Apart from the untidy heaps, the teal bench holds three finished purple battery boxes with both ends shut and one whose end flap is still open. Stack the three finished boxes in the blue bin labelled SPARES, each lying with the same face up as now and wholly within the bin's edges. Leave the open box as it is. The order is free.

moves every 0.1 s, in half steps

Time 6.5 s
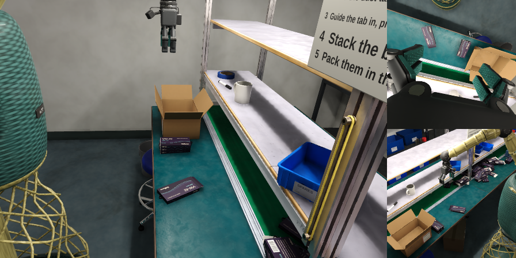C527 R479549523500600501486499599112e425451423

hold
R499502502
R497510503502502501500
R495524509506504505500
R491540516509506508500
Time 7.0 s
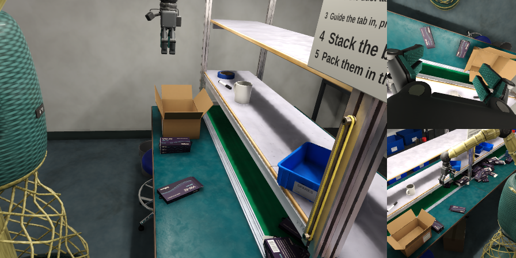C527 R478551524499600503487497599112e426451423

R488556521512508510500
R484570526515512513500
R480580530518516515500
R474590531521520518500e547534503
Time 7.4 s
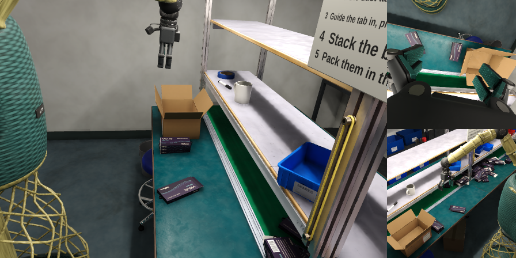C527 R475566529490599514497486599112e434457424

R470596532522524521500e550538503
R467602533523530522500e556546502
R463606532522534524500e560552501
R461608527522538524500e561556502
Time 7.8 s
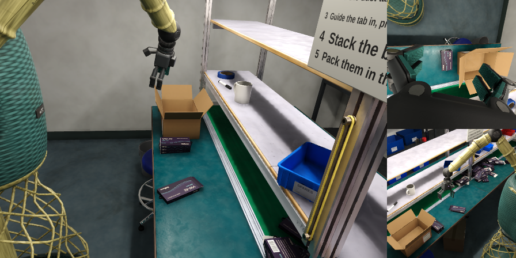C527 R468588536479592532521472594112e445466426

R459610523521542525500e562562500
R460608516518544525500
R461606509513546524500
R462604502509548523500
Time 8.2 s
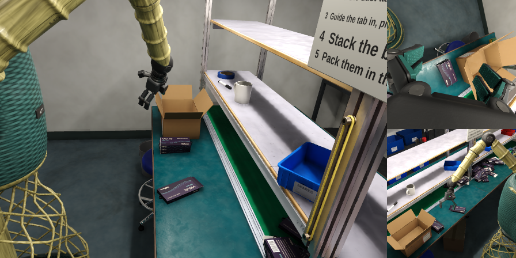C527 R459611540476583550555469578112e458480426

R463602495506548521500
R463598485502548520500
R465594476499546517500
R468588470496542515500
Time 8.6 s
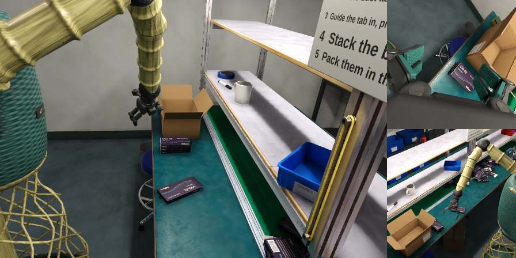C527 R452633538484579559582478553112e468495427

R467580467494538513500
R469572466493536512500
R472562466492532509500e527552499
R473552467492526506500
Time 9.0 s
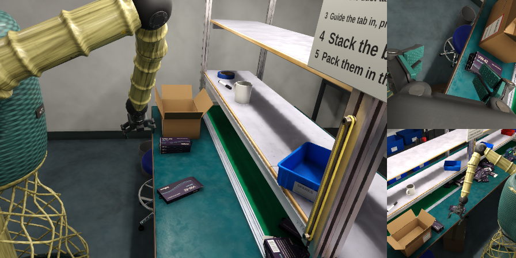C527 R445649530492581558595488529112e475508427

R479540472493520505500
R482532477495514503500
R489520485496510502500
R494510492
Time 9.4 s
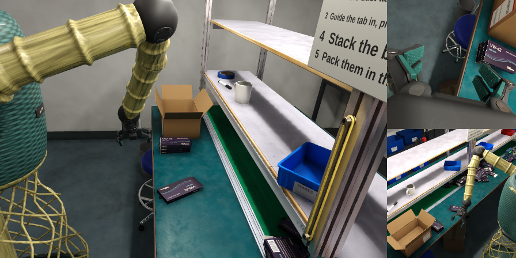C527 R442656525497583556598492518112e477514427

hold
hold
hold
R500500503
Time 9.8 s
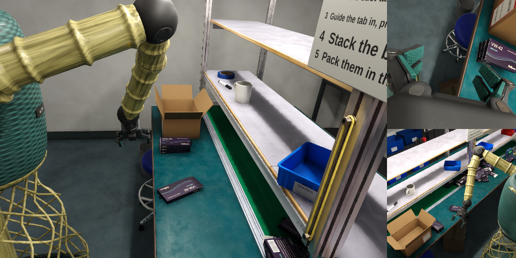C527 R442656525497583555598492518112e477514427

R505500510500506500500
R516502521500516500500
R527506536503526500500
R540508552503538500500
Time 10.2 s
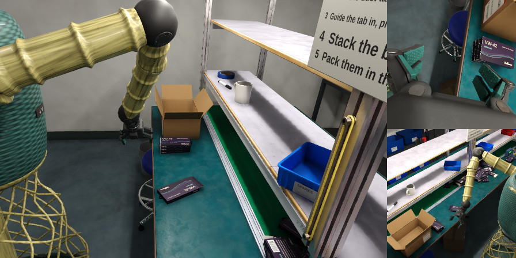C527 R446657531505583556600492503112e477517429

R549510560504548501500
R552510565506556500500
R555512562507566501500
R556512558506570502500
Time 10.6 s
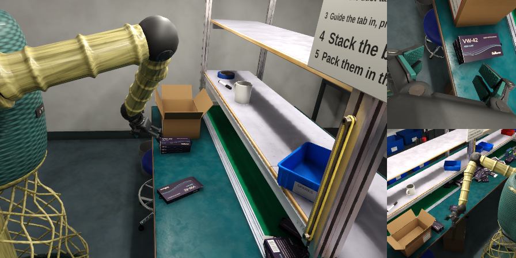C527 R458660544528581552592494460112e478527436

R552512549506572502500
R545510540506574502500e496570536
R534510528505572504500e494574535
R526510516503566503500e491562532
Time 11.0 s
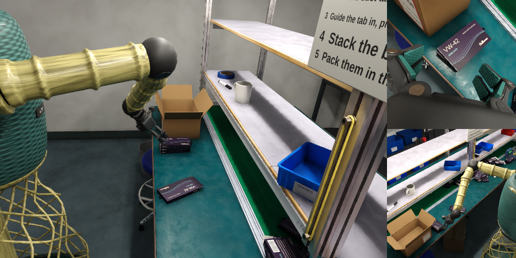C527 R467662552548581534559499419112e477542444

R516508509503560503500e487552534
R509508505500552503500e487548531
R504506501499542502500e490538521
R501504498500532500500
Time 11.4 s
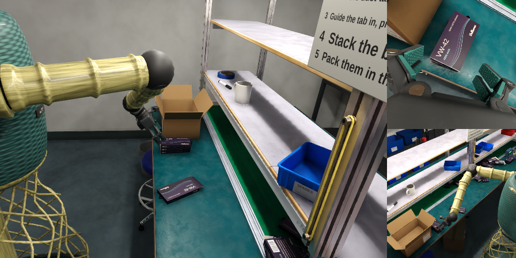C527 R468664553555582516527500404112e475552449

R500502497500520500500
hold
hold
hold
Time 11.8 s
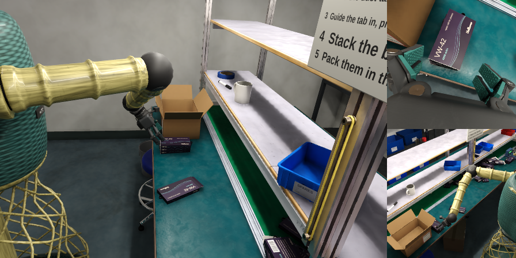C527 R468664552556582512521500402112e474553451

R506510508e505534494
R516522516e507564488
R521538515e508590481
R522548511e504586483
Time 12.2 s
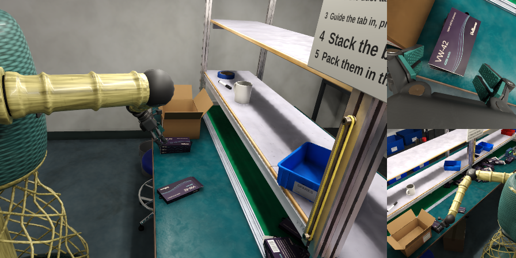C527 R472670555556582512521500402112e475565448

R522548508e498562493
R523542507e497550495
R522530505e500544487
R516520503e500542487
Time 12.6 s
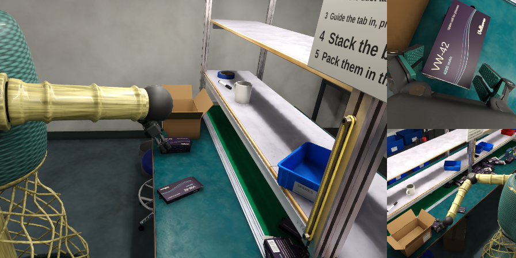C527 R476678556556582512521500402112e475577446

R510510501
hold
hold
R500500500500500500460
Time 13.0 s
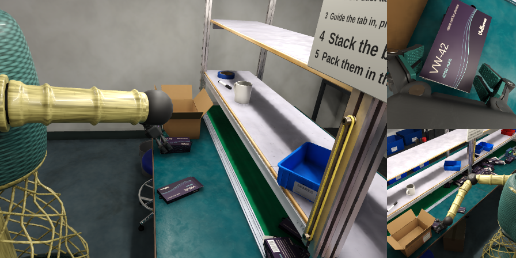C527 R477679556556582512521500402112e475580445

R500500500500500500460
R500498500500500500460
R498498499500500500469
R500502500
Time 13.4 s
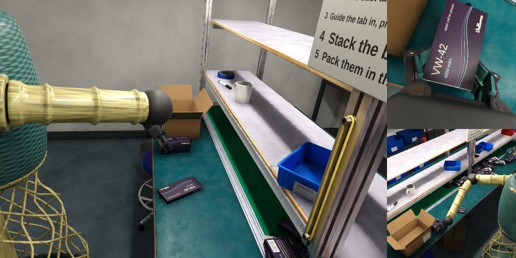C527 R477678556556582512521500402086e475580445

hold
R500500500
R502498494
R504496485
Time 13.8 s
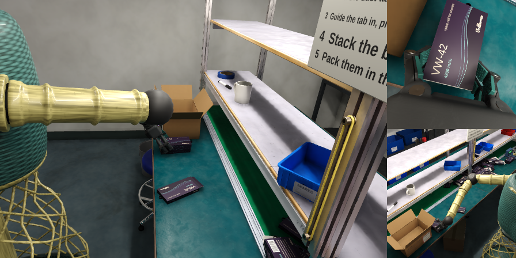C527 R477678555556582512521500402086e475580445

R505496475
R505496470
R506500474
R504504485500500500526
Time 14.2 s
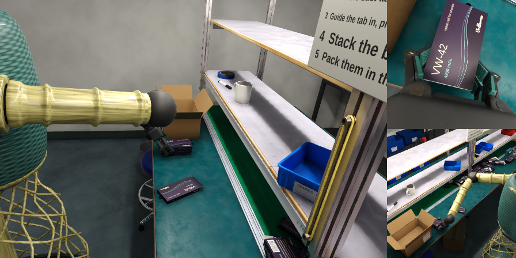C527 R479678550556582512521500402086e478579440

R502502494
R500502497
hold
R504500501
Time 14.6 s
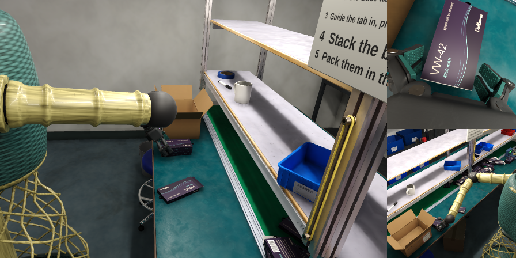C527 R479679550556582512521500402112e478579439

R529500506
R553500511
R558498512
R545498509
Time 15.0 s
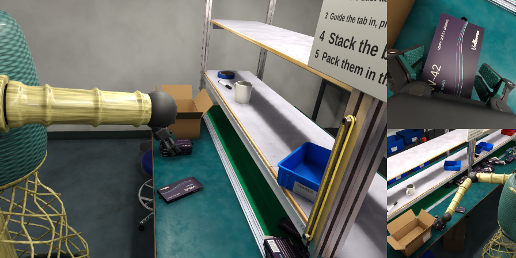C527 R489679552555582512521500402112e478579439

R525498505
R509500502
hold
R500500500501500498460
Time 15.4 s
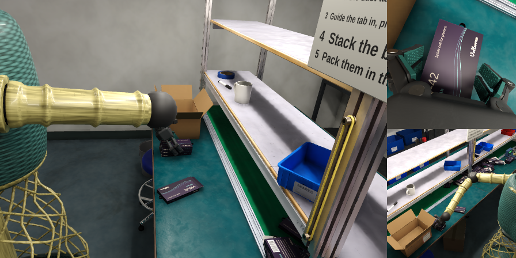C527 R491679552556582512521500402112e478579439

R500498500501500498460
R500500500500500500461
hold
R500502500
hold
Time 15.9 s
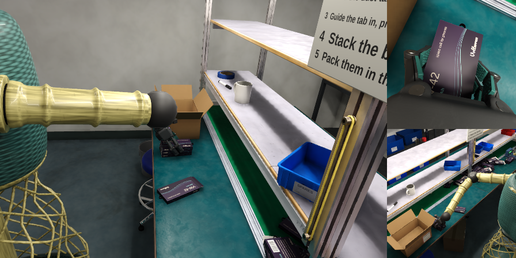C527 R491678552556582513521500402086e478579439

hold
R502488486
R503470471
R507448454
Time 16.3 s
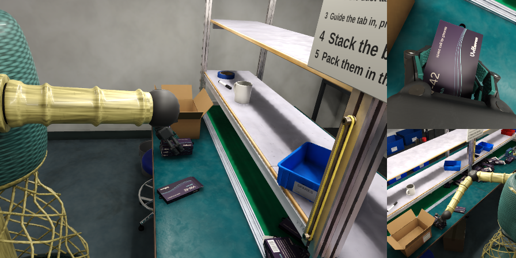C527 R491674548556582513521501402086e480577436

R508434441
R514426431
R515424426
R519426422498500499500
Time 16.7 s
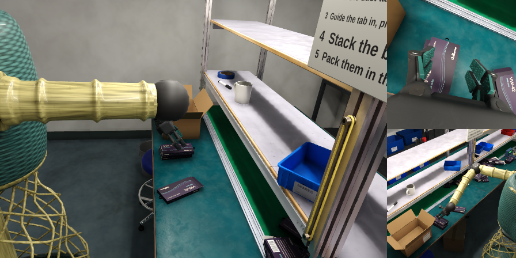C527 R494658533556582513522501402071e487565421

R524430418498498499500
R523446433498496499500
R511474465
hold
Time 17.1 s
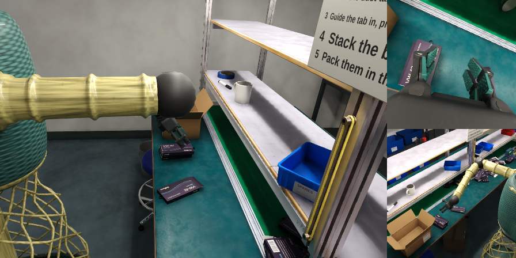C527 R497649522556581514524501403070e491555407

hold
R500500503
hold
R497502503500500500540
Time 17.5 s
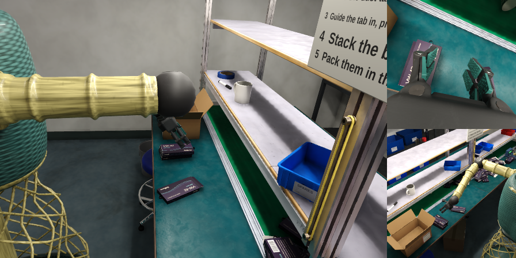C527 R498649522557581514524500403070e491555407

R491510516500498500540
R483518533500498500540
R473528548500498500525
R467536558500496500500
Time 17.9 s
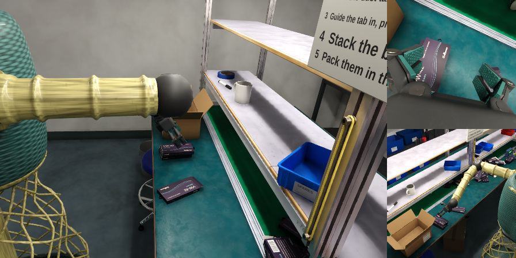C527 R493654530556581515525500403112e489558414

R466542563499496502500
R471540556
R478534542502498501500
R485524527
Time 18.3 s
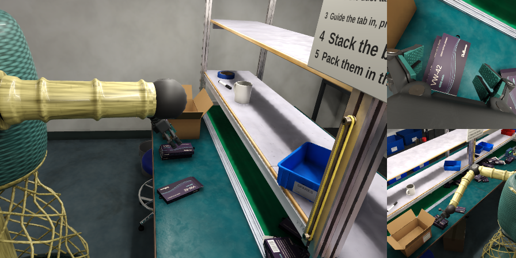C527 R488662541555582515527500404112e486566426

R491514511
R497504503500498500500
hold
R500500500
R500500500
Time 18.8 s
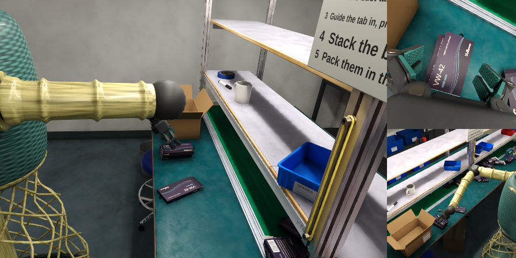C527 R487663542555582516528500404112e485567428

hold
R502504501
R506520502
R513538503
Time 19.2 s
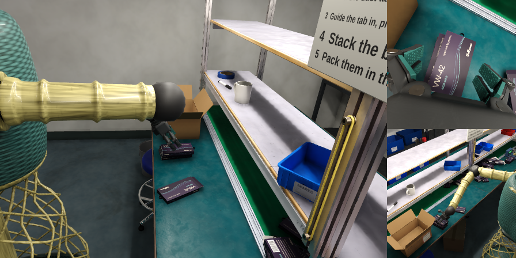C527 R488666542555582516528500404112e485568428

R517552504
R518554507
R511542512
R504530517501500498500
